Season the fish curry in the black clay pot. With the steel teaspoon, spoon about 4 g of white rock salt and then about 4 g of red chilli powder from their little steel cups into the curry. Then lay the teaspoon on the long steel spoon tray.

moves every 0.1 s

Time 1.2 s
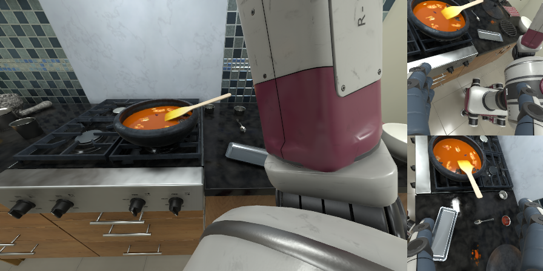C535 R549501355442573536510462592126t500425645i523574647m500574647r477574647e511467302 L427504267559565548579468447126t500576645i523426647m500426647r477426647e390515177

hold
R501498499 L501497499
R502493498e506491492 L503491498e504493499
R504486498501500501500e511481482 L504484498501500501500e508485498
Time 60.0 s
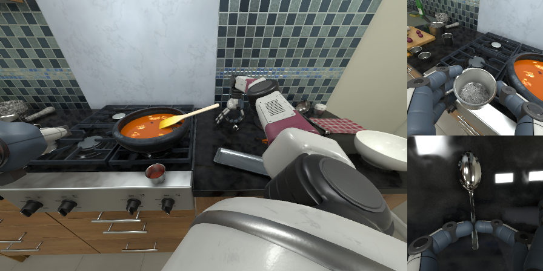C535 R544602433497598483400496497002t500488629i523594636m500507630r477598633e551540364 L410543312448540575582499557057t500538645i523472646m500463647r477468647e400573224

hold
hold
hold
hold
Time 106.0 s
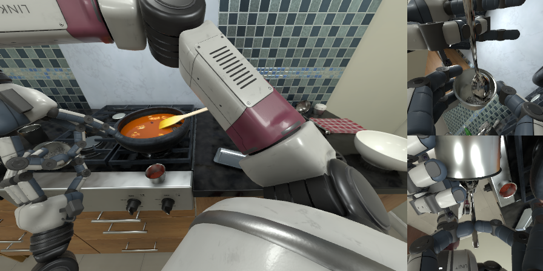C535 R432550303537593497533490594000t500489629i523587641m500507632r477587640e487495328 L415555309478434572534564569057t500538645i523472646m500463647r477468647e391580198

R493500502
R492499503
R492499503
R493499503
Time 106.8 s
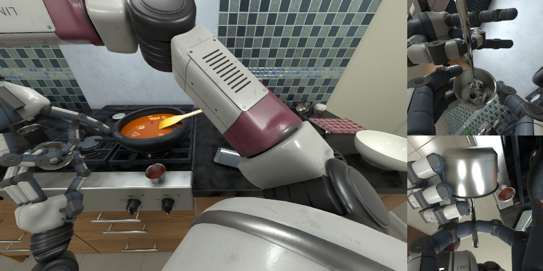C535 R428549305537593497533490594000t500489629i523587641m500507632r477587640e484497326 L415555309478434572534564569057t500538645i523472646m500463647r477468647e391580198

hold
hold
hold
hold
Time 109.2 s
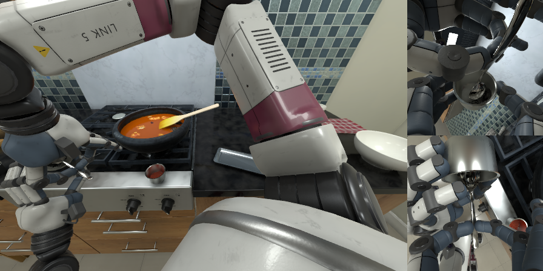C535 R430560304477595521539490591000t500489629i523587641m500507632r477587640e508487334 L415556309483430570529564571057t500538645i523472646m500463647r477468647e391579199

R500503501504500510500
R500502501504500508500 L500499500500500499500
R500500500502500506500 L501499500500500499500
L501500500499500498500e501504499
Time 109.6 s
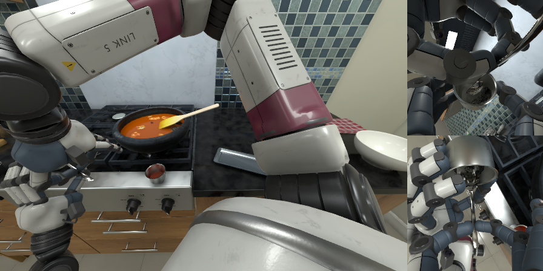C535 R429561304467591524541491591000t500489629i523587641m500507632r477587640e511485334 L415556309482431570530564571057t500538645i523472646m500463647r477468647e391579199

R502499499500500499500 L500500500e501504498
R504498498499500496500 L500500500499500498500
R507495497498500494500 L500499500
R509494497496500491500 L500499500500500498500
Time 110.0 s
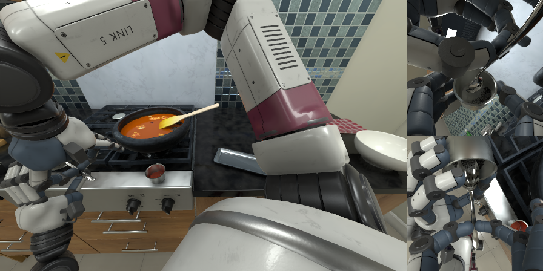C535 R432559303473594522540490591000t500489629i523587641m500507632r477587640e511485334 L415556309480432571532564570057t500538645i523472646m500463647r477468647e392580198

R510492497495500489500 L500499500499500498500
R510491496495500488500 L500499500499500498500
R507494497497500491500
L501499500500500499500
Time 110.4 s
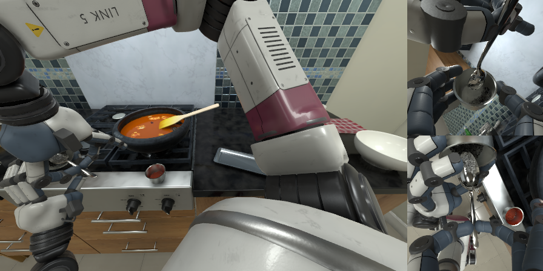C535 R436557302486598517538490592000t500489629i523587641m500507632r477587640e510486335 L415555309478433571533564569057t500538645i523472646m500463647r477468647e392580198

L500500500
hold
hold
hold
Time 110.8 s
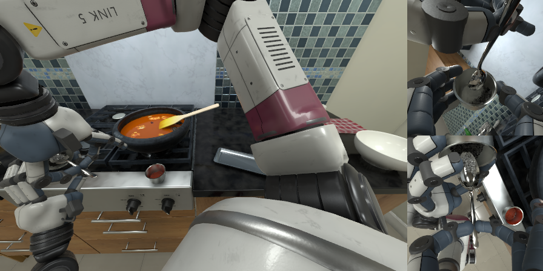C535 R436557302486598517538489592000t500489629i523587641m500507632r477587640e510486334 L415555309478434571534564569057t500538645i523472646m500463647r477468647e392580198

hold
hold
hold
hold
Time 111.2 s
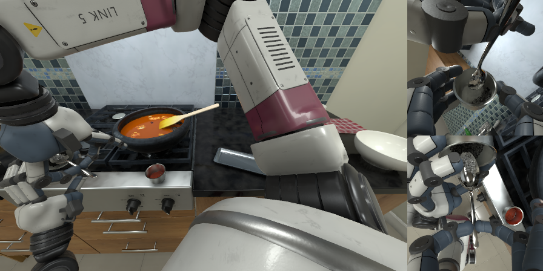C535 R436557302486598517538489592000t500489629i523587641m500507632r477587640e510486334 L415555309478434571534564569057t500538645i523472646m500463647r477468647e392580198

hold
hold
R501496499497500493500
R501493499494500485500
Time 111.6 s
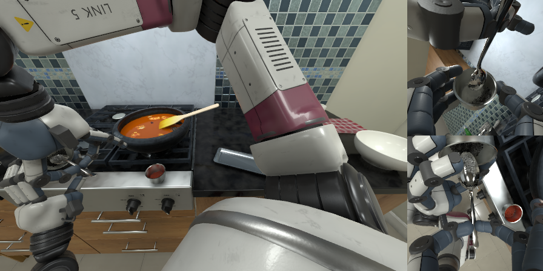C535 R436555302493599514538490592000t500489629i523587641m500507632r477587640e508486334 L415555309478434571534564569057t500538645i523472646m500463647r477468647e391580198

R500492500493500482500
R499492501493500482500
R498492501494500483500
R497493501494500485500
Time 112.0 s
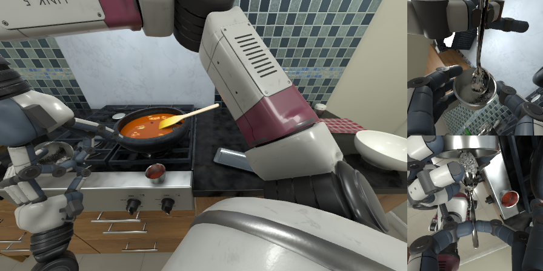C535 R436552302516599505535489593000t500489629i523587641m500507632r477587640e499489332 L415555309478434571534564569057t500538645i523472646m500463647r477468647e392580198

R497495501495500487500
R497496501496500489500
R497497501497500492500
R498498501498500495500
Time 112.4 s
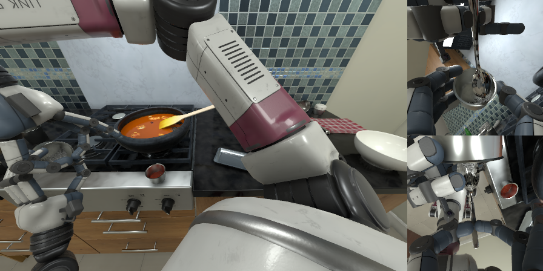C535 R435550302532595498534490594000t500489629i523587641m500507632r477587640e492493330 L415555309478434571534564569057t500538645i523472646m500463647r477468647e392580198

R498499501499500497500
R497500501500500498500
R495500502500500499500
R493500503500500499500
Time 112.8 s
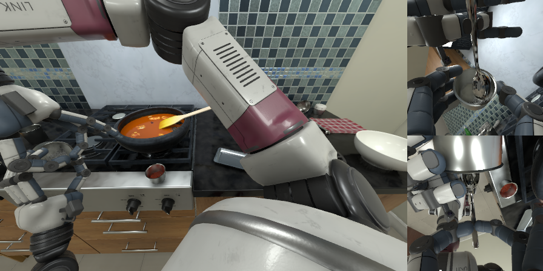C535 R433550303535594498533490594000t500489629i523587641m500507632r477587640e489494328 L415555309478434571534564569057t500538645i523472646m500463647r477468647e392580198

R492499503500500499500
R492499503500500499500
R492499503
R492499504
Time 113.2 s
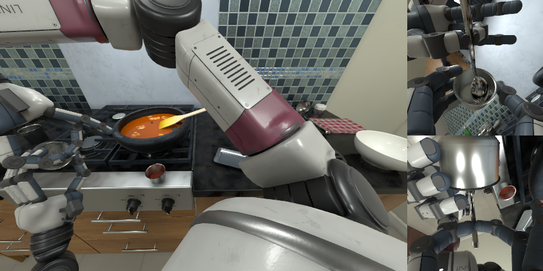C535 R430550304536593498533489594000t500489629i523587641m500507632r477587640e486495327 L415555309478434571534564569057t500538645i523472646m500463647r477468647e392580198

R493499503500500500500
R494499502
R497500501
R499501501500500501500
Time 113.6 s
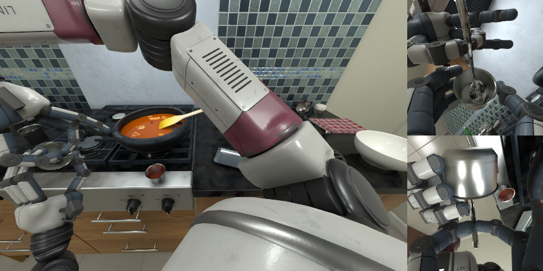C535 R428549305536593498533489594000t500489629i523587641m500507632r477587640e484496325 L415555309478434571534564569057t500538645i523472646m500463647r477468647e392580198

R501503500501500504500 L500500500500500501500
R502504499503500507500 L500500500501500502500
R504506498504500509500 L501500500501500503500
R504508498504500511500 L501501500501500503500
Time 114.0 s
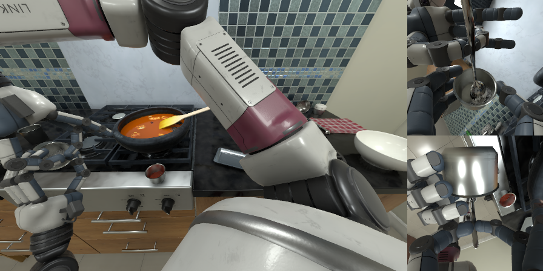C535 R429552305526597502534489593000t500489629i523587641m500507632r477587640e488494328 L415556309480432571532564570057t500538645i523472646m500463647r477468647e392580198

R504509499504500513500 L500501500501500502500
R504509499505500513500 L500501500501500502500
R503509499505500512500 L500501500501500502500
R502508498505500512500
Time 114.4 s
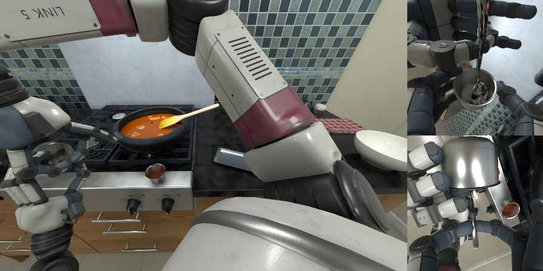C535 R430556304508599509536489593000t500489629i523587641m500507632r477587640e497491332 L414556309482431570530564571057t500538645i523472646m500463647r477468647e392580198

R502507499504500512500
R502506500504500512500e518491503
R502506500505500513500
R501506500506500514500
